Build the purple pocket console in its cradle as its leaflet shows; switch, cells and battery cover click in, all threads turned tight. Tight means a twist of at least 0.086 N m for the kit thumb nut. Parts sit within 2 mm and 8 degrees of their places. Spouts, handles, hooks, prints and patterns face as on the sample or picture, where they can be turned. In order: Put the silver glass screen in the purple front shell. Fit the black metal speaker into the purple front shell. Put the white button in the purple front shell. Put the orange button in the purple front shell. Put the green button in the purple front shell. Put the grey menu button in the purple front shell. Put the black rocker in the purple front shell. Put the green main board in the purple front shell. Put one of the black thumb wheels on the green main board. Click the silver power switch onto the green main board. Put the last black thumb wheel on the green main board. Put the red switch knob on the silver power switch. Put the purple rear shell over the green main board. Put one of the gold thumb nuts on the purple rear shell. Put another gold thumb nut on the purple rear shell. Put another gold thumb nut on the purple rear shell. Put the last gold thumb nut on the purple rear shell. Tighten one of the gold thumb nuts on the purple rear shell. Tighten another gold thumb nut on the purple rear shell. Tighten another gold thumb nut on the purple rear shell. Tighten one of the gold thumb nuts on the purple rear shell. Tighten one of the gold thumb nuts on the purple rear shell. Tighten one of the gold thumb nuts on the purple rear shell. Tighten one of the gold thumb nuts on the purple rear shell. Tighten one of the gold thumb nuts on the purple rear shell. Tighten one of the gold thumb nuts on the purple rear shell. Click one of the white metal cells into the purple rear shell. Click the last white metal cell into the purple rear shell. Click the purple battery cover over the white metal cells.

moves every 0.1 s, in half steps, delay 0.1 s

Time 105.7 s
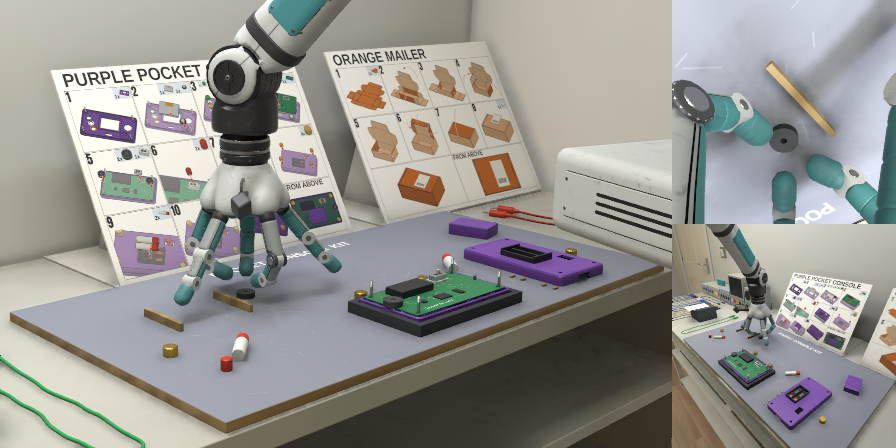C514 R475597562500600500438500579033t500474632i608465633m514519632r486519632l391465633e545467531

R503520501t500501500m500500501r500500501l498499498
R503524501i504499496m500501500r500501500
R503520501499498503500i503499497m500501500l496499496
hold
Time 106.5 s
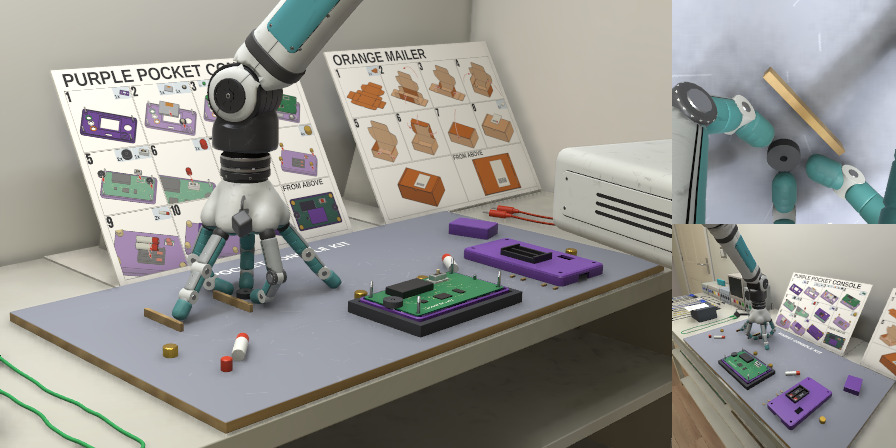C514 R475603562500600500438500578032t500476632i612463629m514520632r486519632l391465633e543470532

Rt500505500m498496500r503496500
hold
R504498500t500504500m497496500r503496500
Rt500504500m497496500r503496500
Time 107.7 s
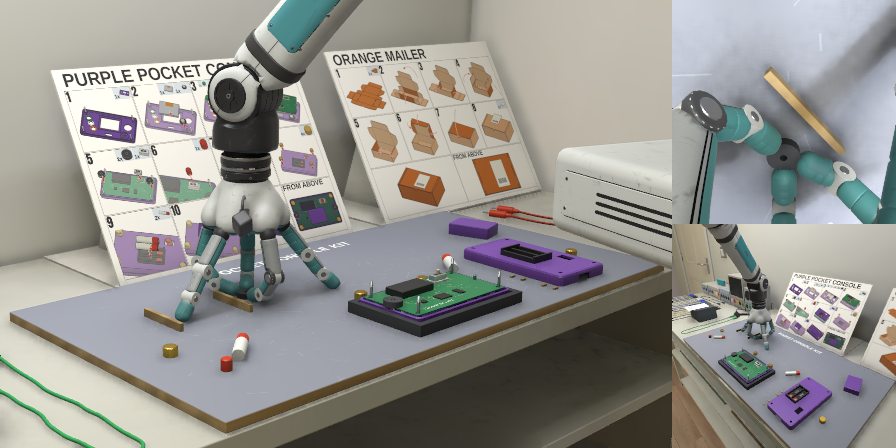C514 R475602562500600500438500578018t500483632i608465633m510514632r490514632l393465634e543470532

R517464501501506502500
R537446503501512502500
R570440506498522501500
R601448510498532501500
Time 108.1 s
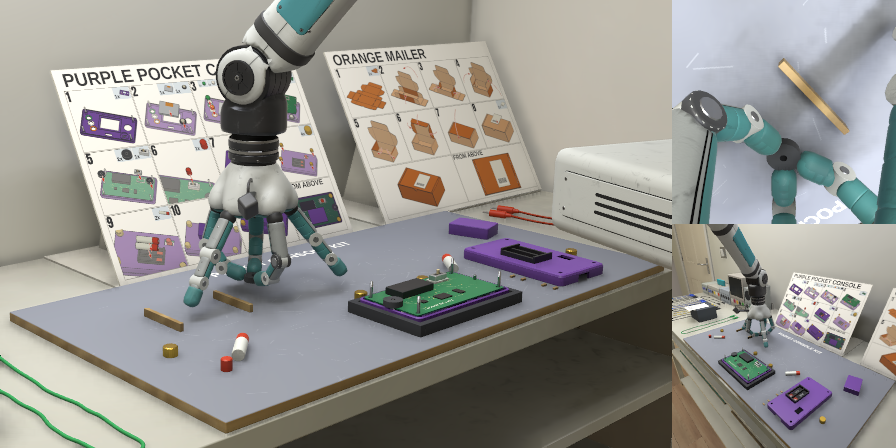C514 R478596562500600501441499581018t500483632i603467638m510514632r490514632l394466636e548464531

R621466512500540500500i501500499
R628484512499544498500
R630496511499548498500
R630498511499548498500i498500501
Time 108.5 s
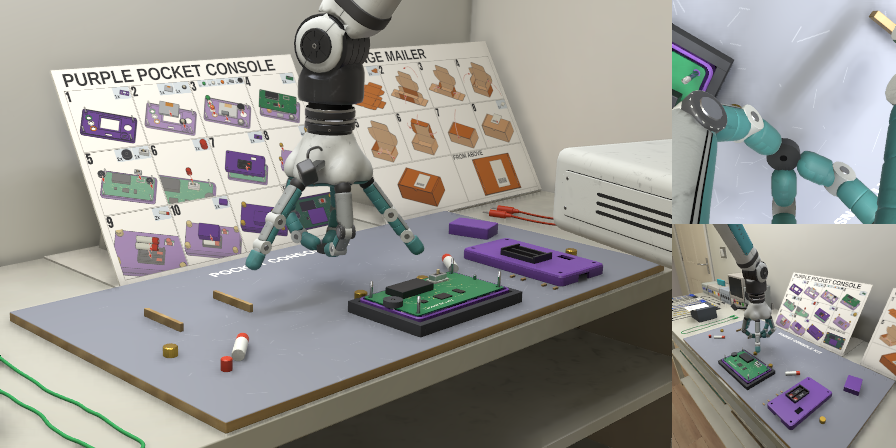C514 R502588565499600500466500594018t500483632i602467638m510514632r490514632l394466636e562450531

R631498513501550497500
R628502512501552497500
R617516509500548500500
R600528508500542500500
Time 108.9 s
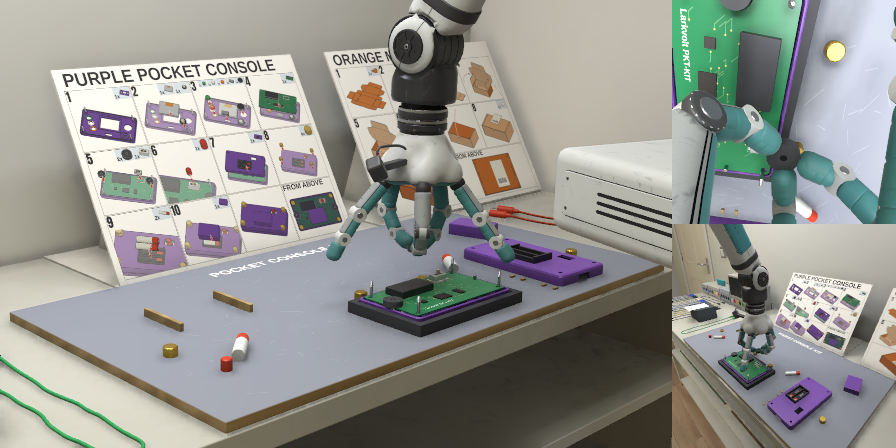C514 R530589568499600500504500600018t500483632i601467639m510514632r490514632l394466636e575442531

R567530505501528497500
R535524504501514497500
R514512500500506500500
hold
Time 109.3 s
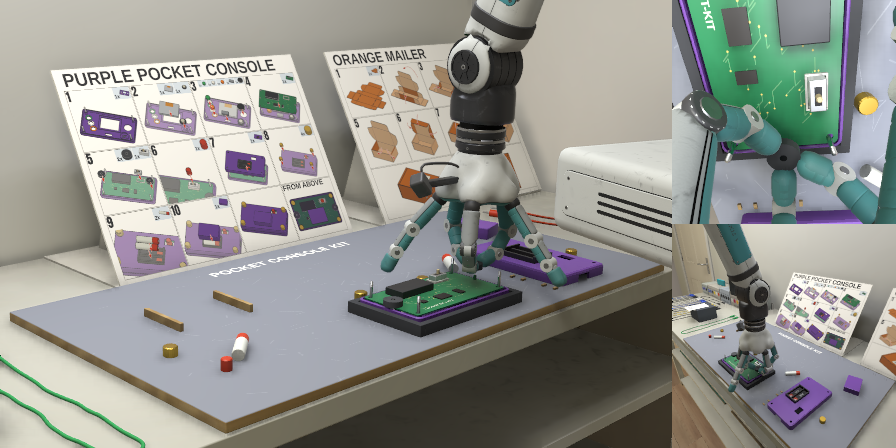C514 R545594569500600500525500597018t500483632i601467639m510514632r490514632l394466636e579442535

hold
R502504499
R500510500
R501512502
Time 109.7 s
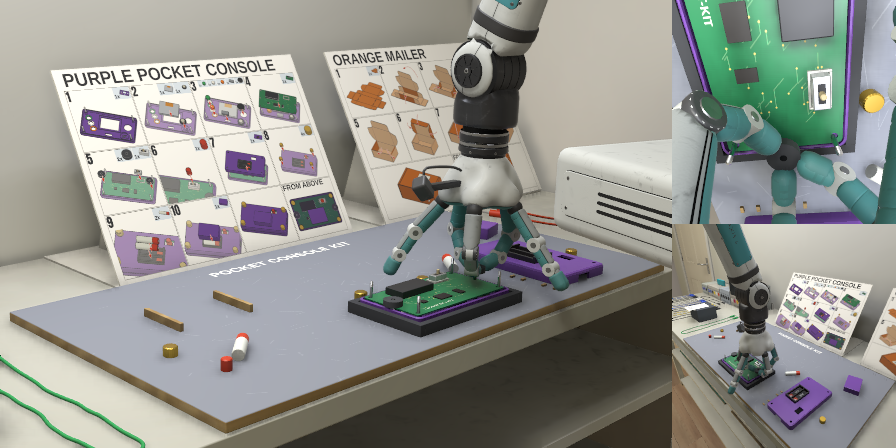C514 R546596569499600500527500596018t500483632i601467639m510514632r490514632l394466636e579442536

R503508501
R503504498
R502500499
hold
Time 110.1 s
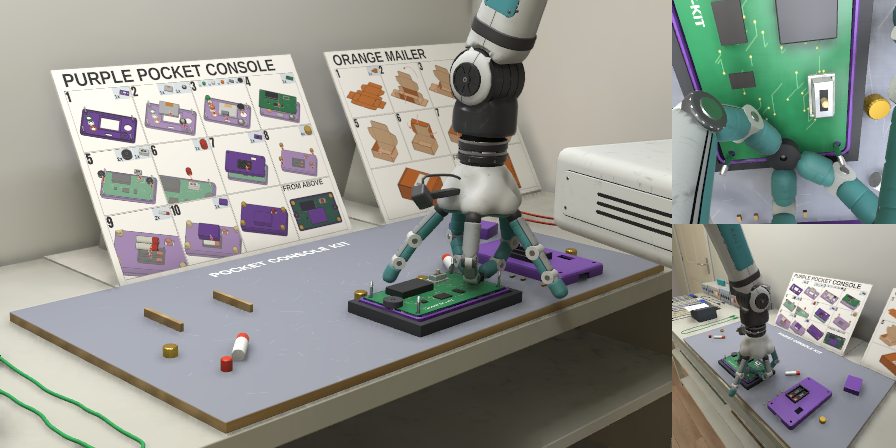C514 R546598569499600500527500596018t500483632i601467639m510514632r490514632l394466636e577443537

hold
Rt500501499
Rm500499500r501500500
Rt500499500m500501500r500501500
Rr499501500
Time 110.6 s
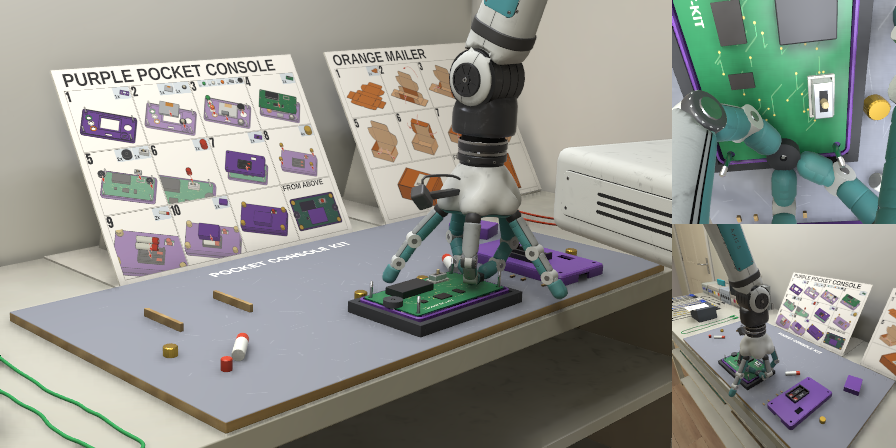C514 R545598569499600500527500596019t500483632i601467639m510514633r490514633l394466636e577444537

Rt500499500m501501500
Rt500499500m501501500r499501500
Rt500498500m502502500r499502500
Rt500498500i501500499l499500499
Ri507498495l496499497
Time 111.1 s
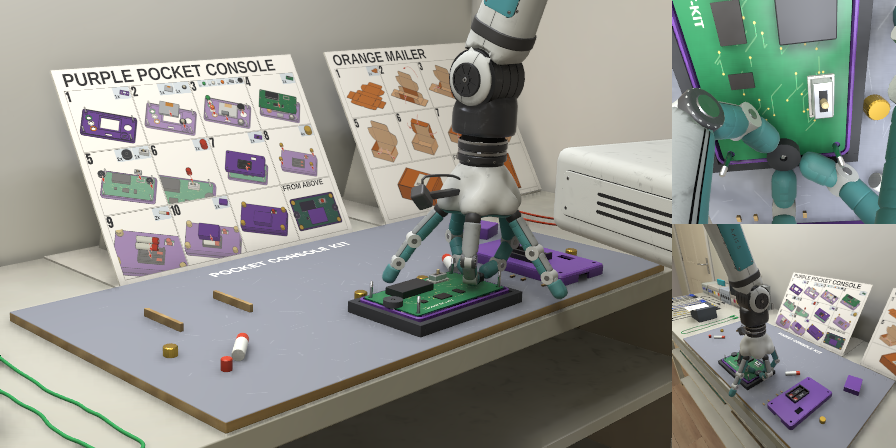C514 R545598569499600500527500596023t500480633i601467639m512516633r489516632l394466636e577443537

R502496499t500499500i509497493r499501500l495498496
R502492499i509497493l493498494
R504484500i506498495l496499496
R504482500l497499497
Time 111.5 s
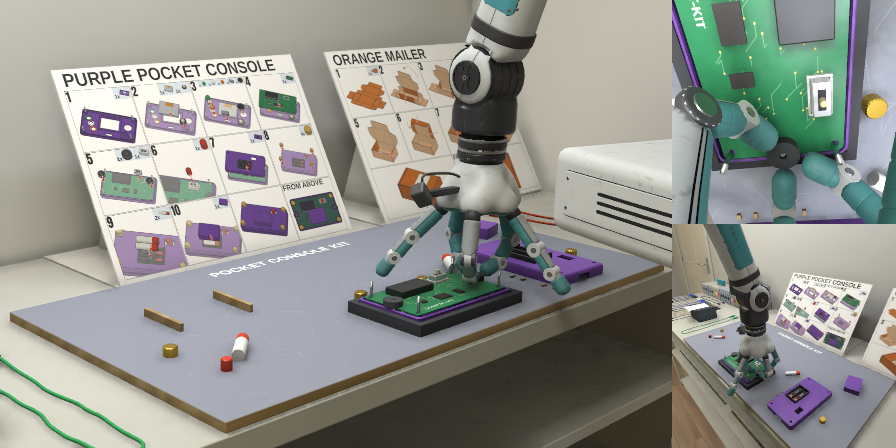C514 R545597569499600500527500596026t500479632i609464632m512517633r488517633l390464632e578443537

R503484498i502499498
R502488499i501500499l498499498
hold
hold
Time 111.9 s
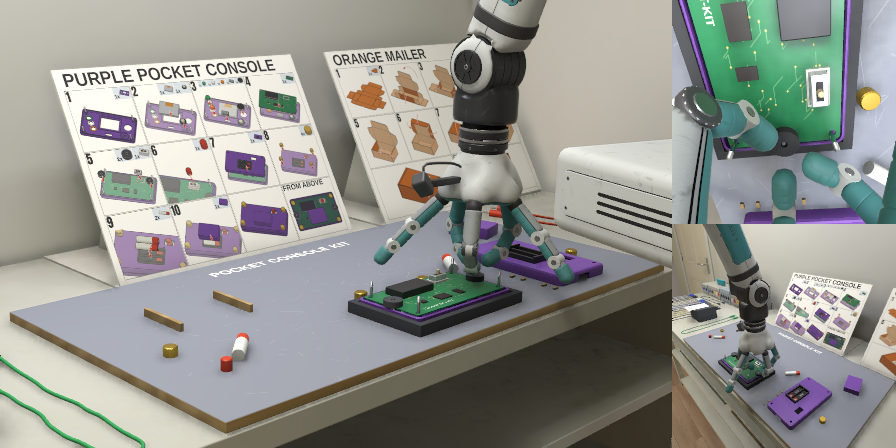C514 R545594569499600500527500596026t500479632i612463630m512517633r488517633l388464630e580441535

R502498499
hold
R502496499t500502500m499499500r501499500
R496490493502496499500t500501499m499499499
R488484484502488499500t500502499i496501504m498498499r501498499l504501504
R464480461500472500500t500499500i501500500m499500500r500499500l499500500
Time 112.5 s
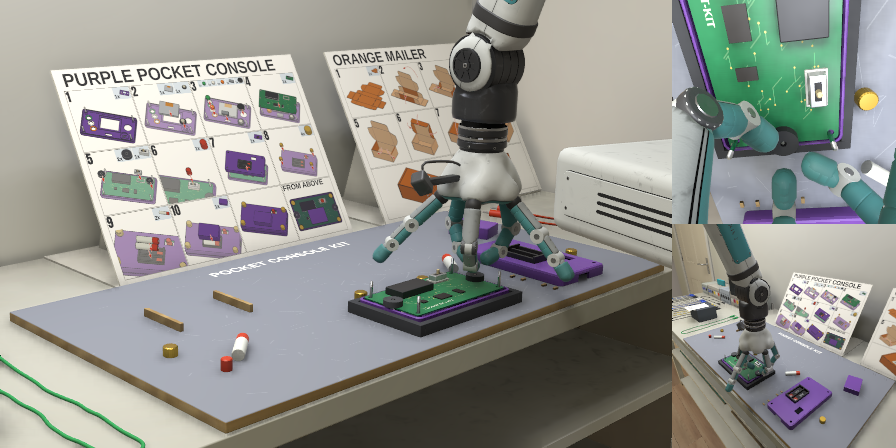C514 R545593569500600500526500597024t500480632i612464629m512516632r488517633l387463629e580441534

R440482441498458501500t500502499i499500501m499499499r501499499l502501501
R421490422500446500500i498501502r501499499l502501502
R411496414500440500500i496501503l504501503
R409498411498438501500t500499501i502499498m500500501r500500501l496499496
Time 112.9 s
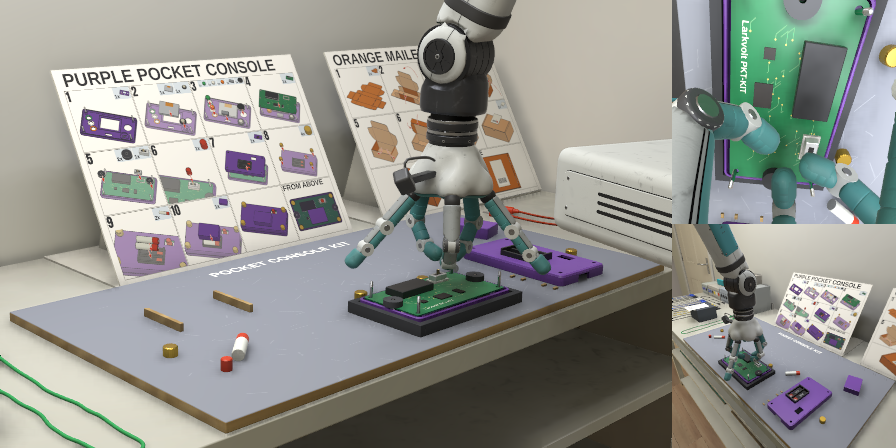C514 R535590560500600500503500600022t500481631i611464631m511516632r489516632l390464632e576440527

R409498411498438501500t500499500i503499497m500500501r500500501l496499496
R409498411498440501500t500501500i499500501m500499500r501499500l501500500
R409500411498442501500i496501503l506502505
R407498412498444501500i495502505l506502505
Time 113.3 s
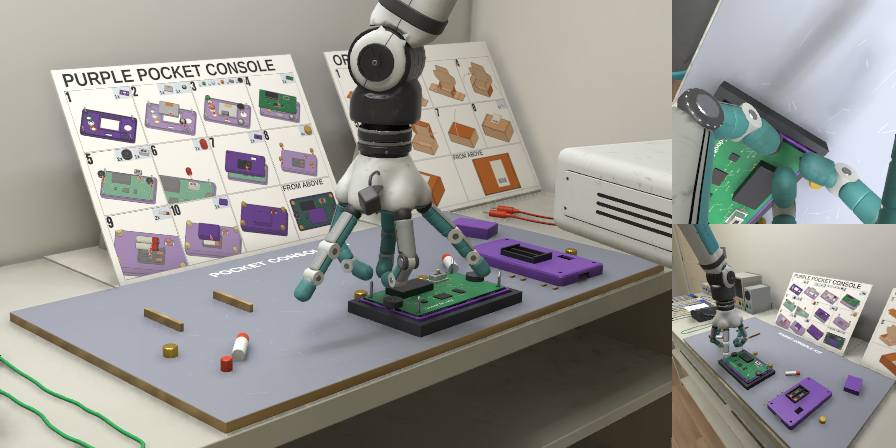C514 R512590538501600501453500588021t500482631i611464631m511515632r489515632l389464631e566443518

R406498410498446501500t500499502i503499497m500500501r500500501l496498497
R409498411498448501500
R410502413498452501500t500499501l494498495
R417514420499458503500
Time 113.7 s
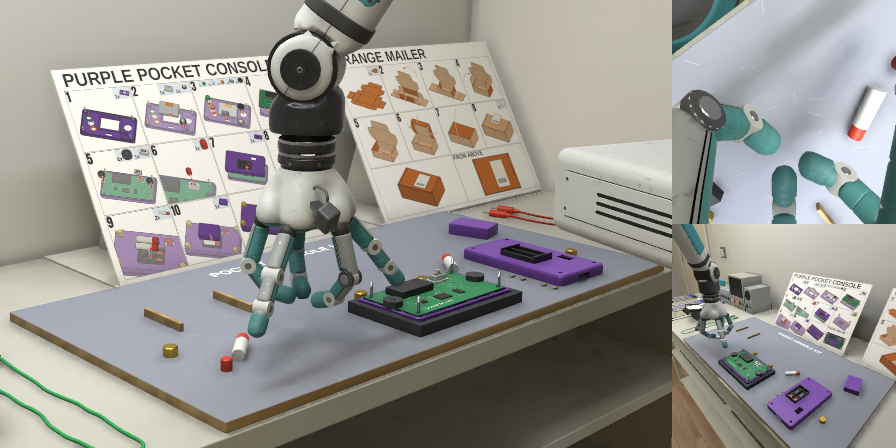C514 R494590521501600500424500565020t500482632i609464633m511515632r490515632l391464633e556449509

R431526432499464503500i501500499
R455528455498476501500
R477522479498488501500
R493512493
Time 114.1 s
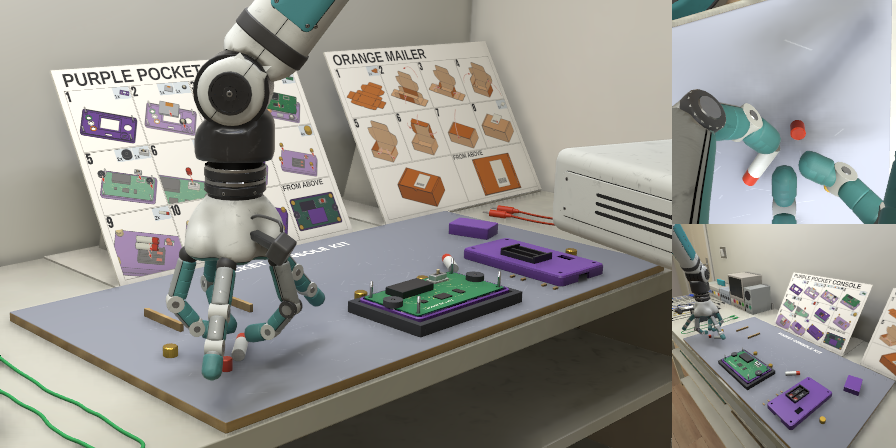C514 R476595504501600500408500539021t500482632i612463629m511515633r489515633l387463629e546458503

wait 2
R503498501500500500500
hold
R503500501
R503510501
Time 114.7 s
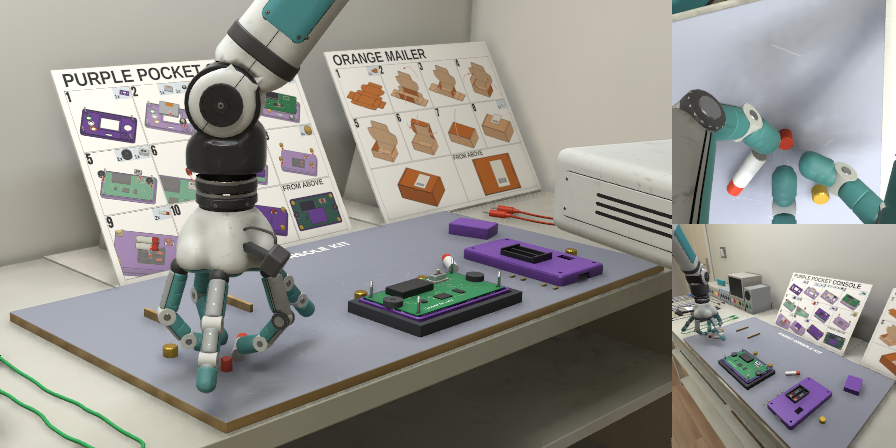C514 R475597503500600500407500537021t500482632i612464629m511515633r489515633l387463629e545459502

R500520500
R500522500
R500518500
R503510501
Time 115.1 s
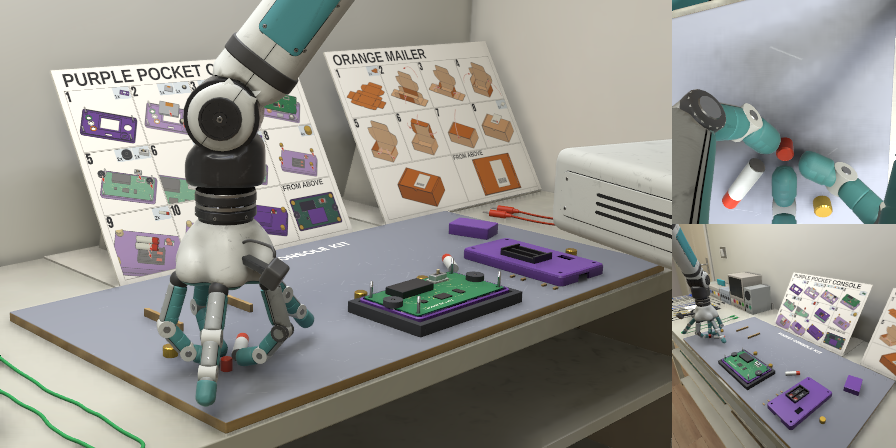C514 R475601503501600500407500537021t500482632i613464629m511515633r489515633l387463629e543462502

hold
hold
R502498499
Rt500502500m499498500r501498500
Rt500505500m497496500r503495500
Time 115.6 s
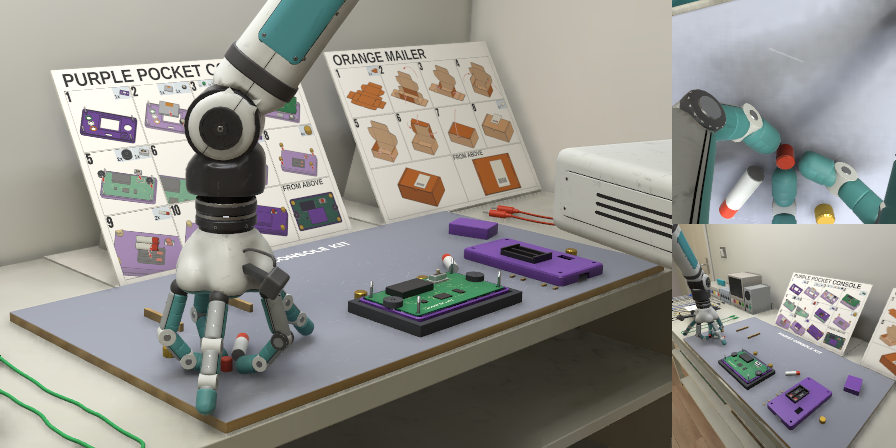C514 R475602503500600500407500537021t500482632i613464629m511515633r489515633l387463629e542462502

Rm497496500
Rt500505500m497496499r503495499
Rt500505500m497496499r504495499
Rt500503500m497496500
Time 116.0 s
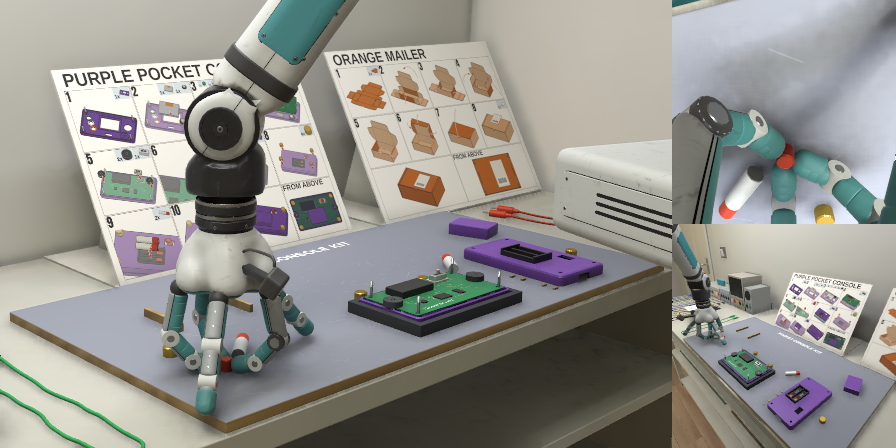C514 R475602503500600500407500537010t500487633i613464629m508511633r492510633l387463629e542462502

Rt500501499m499499499r501499499
Rt500502497i496501504m498498497r502498497l503501502
Ri494502505l505502505
Ri494502505l506502505
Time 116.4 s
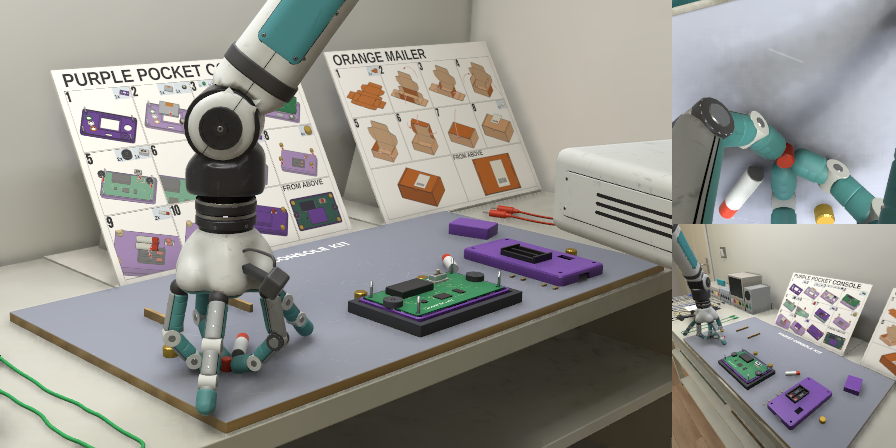C514 R475602503500600500407500537008t500488633i611464630m508510633r493509633l389464631e542462502

R503496501i494502505r501499498l506502505
R503490501i494502505m499499499l506502505
R505482504i494502505l506502504
R518466517
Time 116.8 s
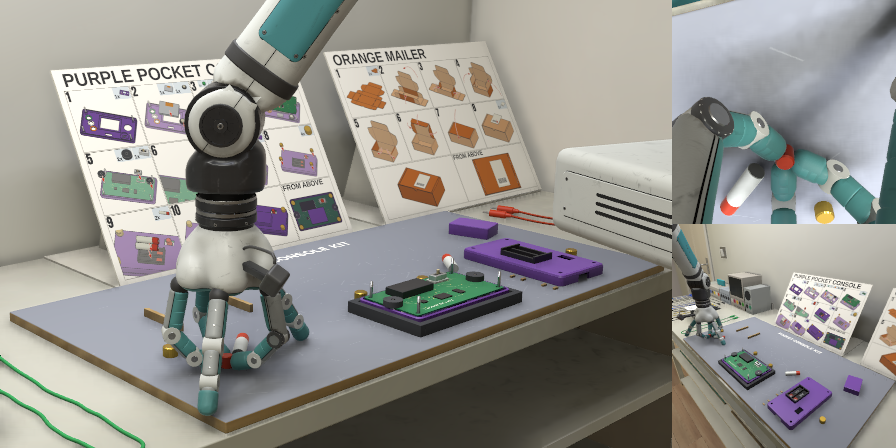C514 R475601503500600500407500537008t500488632i604466637m508510632r493509632l396466637e543462502

R534450535500502500500i499500501
R558446558500504500500l504501502
R575454578500506500500i502499499l503501502
R584472589500508500500i502499498
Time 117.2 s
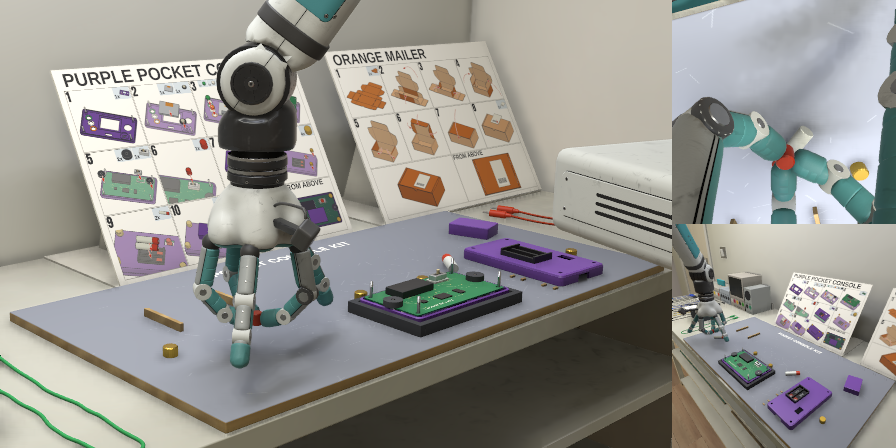C514 R484591513500600500408500539009t500488632i602467638m508510632r493510632l401468639e550454506

R586490592502510499500
R587498594502510499500
R589498593500512500500
R589498593500514500500
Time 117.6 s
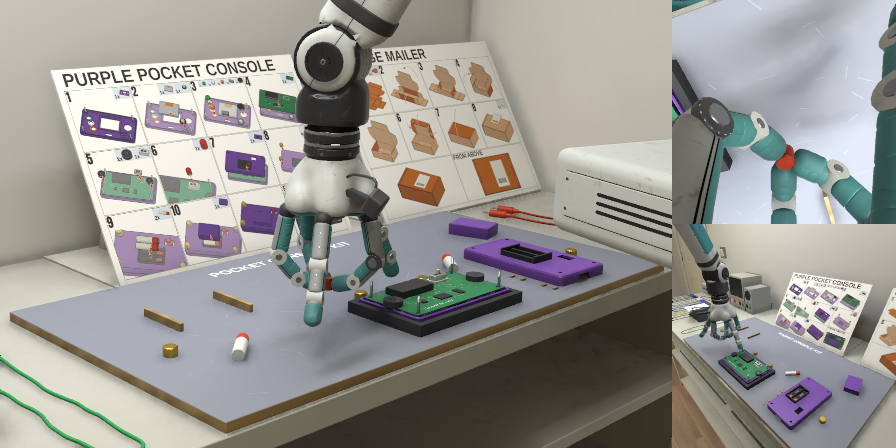C514 R502589533500600500411500545009t500488632i600467640m508510632r493510632l402468641e561446515

R589498593502516499500
R588498591502516499500
R585498591502518499500
R578500583502516499500
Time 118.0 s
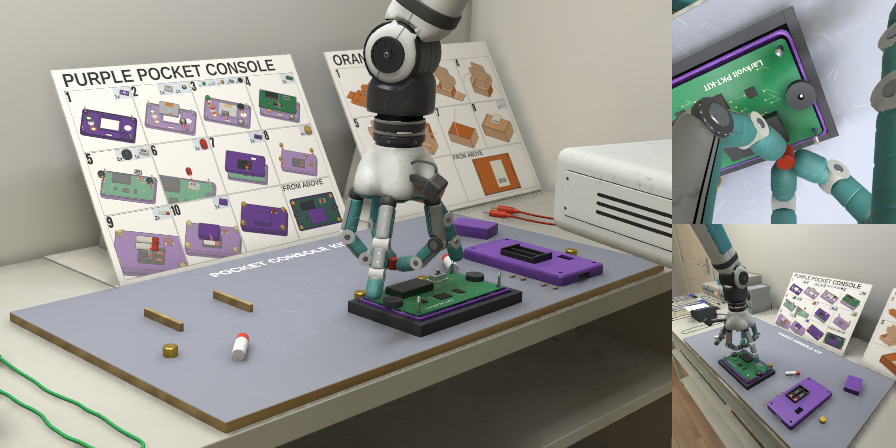C514 R521589553499600499417500556009t500488632i600467640m508510632r493510632l402468641e570442524

R568502571502514499500
R545508545502510499500
R524514523502506499500
R510510508
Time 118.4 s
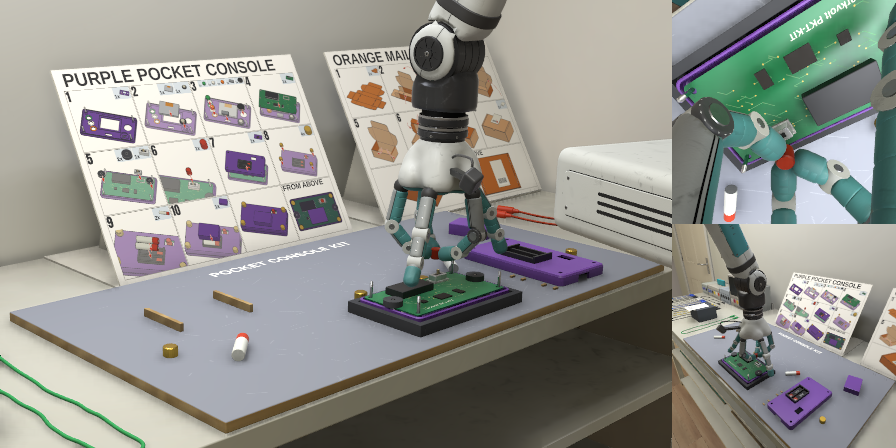C514 R533591566499600500423500563009t500488632i600467640m508510632r493510632l402468641e576442531

Rt500502499m498498498r501499499
R502498499
hold
hold
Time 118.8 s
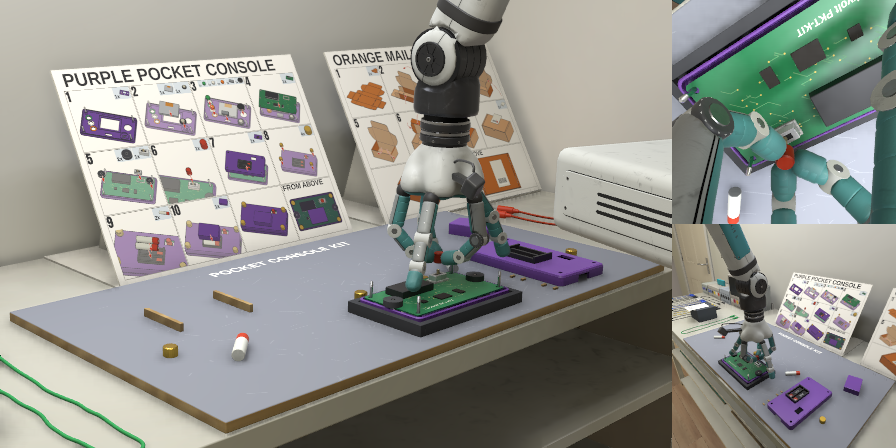C514 R534592567500600500423500564009t500488632i600467640m508510632r493510632l402468641e575442533

R502504499
R502510499
R502510499
R502508499
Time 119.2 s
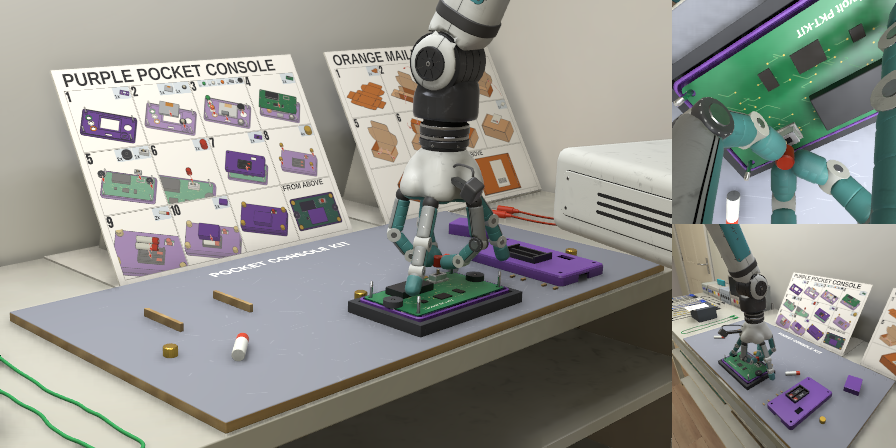C514 R534593567500600500423500564009t500488632i600467640m508510632r493510632l402468641e574443533

R504504500
hold
hold
R502500499
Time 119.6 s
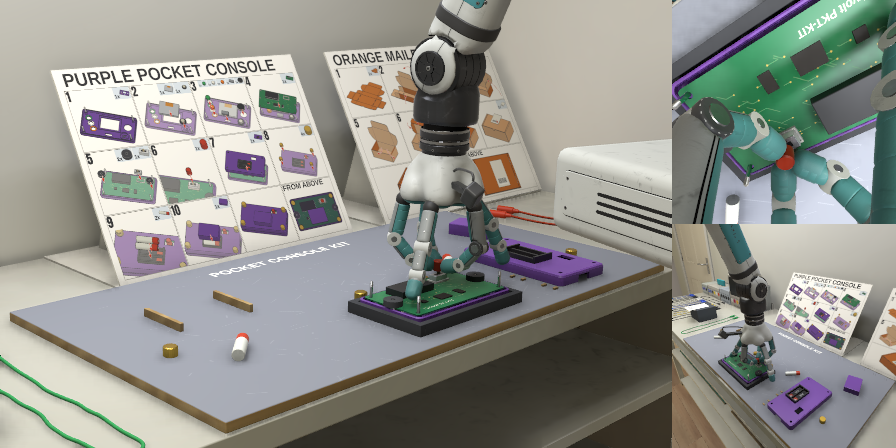C514 R534594567500600500423500564008t500488632i600467640m508510632r493510632l402468641e574444534

Rt500501499i504499497m498499499r501499500
Ri501500499m499500500
Rt500499500i501500500m501500500r500501500
Rm501501500
Rr499501500
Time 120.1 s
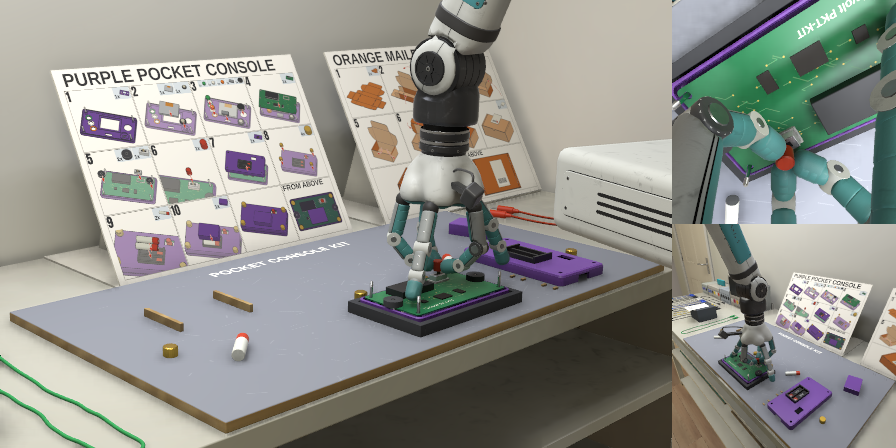C514 R534594567500600500423500564010t500487632i599468641m508511632r492510633l402468641e574444534

Rt500498500m501501500r499501500
Rt500496500i499500501m502503500r498503500
Ri500499500
Ri505498496m501502500l494498496
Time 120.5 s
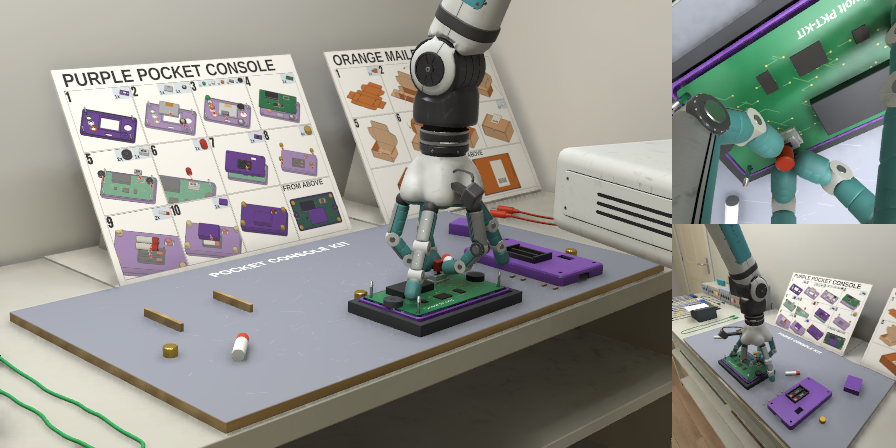C514 R534594567500600500423500564015t500484632i600467640m509512632r491512632l402468641e574444534

Ri508498494l490497493
Ri509498493r499501500l489496492
R502494499i507498494l491497493
R502488499i507498494l494498495
